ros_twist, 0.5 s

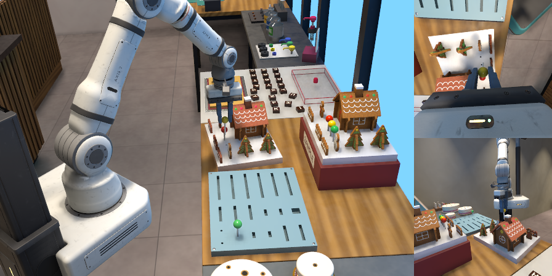R 569 -51 132, -2 0 -100, -74 67 1, 23. Base. Camera -428 -853 874, 63 56 -54, 64 -77 -6

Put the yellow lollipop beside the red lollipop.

twist: {linear: {x: 0.042, y: 0.030, z: -0.089}, angular: {x: 0.00, y: 0.01, z: 0.03}}
gripper: {position: 0.017}
cmd_vel: {linear: {x: 0.000, y: 0.000}, angular: {z: 0.000}}
